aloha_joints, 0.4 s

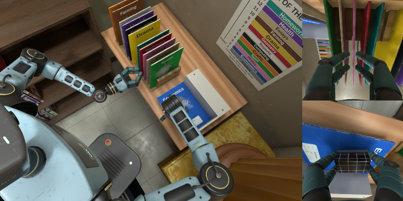R joints 82 38 -109 99 -123 61 167, 535 -137 842, 35 -2 -94, 6 100 0, 67, tips 19 -42 132, 19 42 132, -19 41 132, -19 -42 132. L joints 42 46 -96 105 -64 -61 33, 528 116 898, 96 -28 0, 28 96 -3, 12, tips 19 15 131, 19 -14 131, -19 -15 131, -19 14 131. Torso joints 726. Base. Camera 239 -181 1724, 25 18 -95, 65 -76 3
[0.738, 0.802, -1.681, 1.832, -1.120, -1.064, 0.568, 0.11, 0.019, 0.015, 0.131, 0.019, -0.014, 0.131, -0.019, -0.015, 0.131, -0.019, 0.014, 0.131, 1.425, 0.655, -1.895, 1.719, -2.142, 1.064, 2.922, 0.60, 0.019, -0.042, 0.132, 0.019, 0.042, 0.132, -0.019, 0.041, 0.132, -0.019, -0.042, 0.132, 0.726, 0.000, 0.000, 0.000]

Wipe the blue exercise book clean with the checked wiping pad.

[0.761, 0.800, -1.706, 1.834, -1.105, -1.075, 0.571, 0.11, 0.019, 0.015, 0.132, 0.019, -0.014, 0.131, -0.019, -0.015, 0.131, -0.019, 0.014, 0.131, 1.396, 0.569, -1.915, 1.614, -2.138, 1.028, 2.935, 0.47, 0.019, -0.023, 0.130, 0.019, 0.010, 0.126, -0.019, 0.011, 0.126, -0.019, -0.010, 0.126, 0.725, 0.000, 0.000, 0.000]
